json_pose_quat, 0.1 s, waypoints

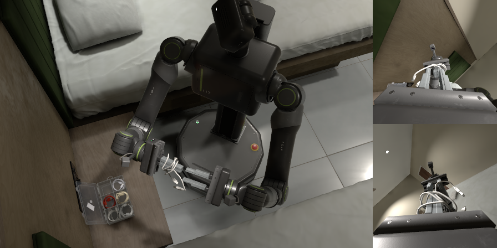R 534 7 724, 0 99 10, 68 7 -73, 0. L 545 47 736, 11 -99 -1, -84 -10 53, 22. Camera 894 205 1843, -41 -20 -89, -45 89 1
{"right": {"position": [0.534, 0.007, 0.724], "rotation": [0.691, -0.625, -0.242, -0.270], "gripper": 0.000}, "left": {"position": [0.545, 0.047, 0.736], "rotation": [0.595, 0.639, -0.312, 0.374], "gripper": 0.022}}

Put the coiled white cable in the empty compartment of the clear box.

{"right": {"position": [0.534, 0.009, 0.724]}, "left": {"position": [0.544, 0.080, 0.736], "rotation": [0.583, 0.627, -0.336, 0.392], "gripper": 0.033}}
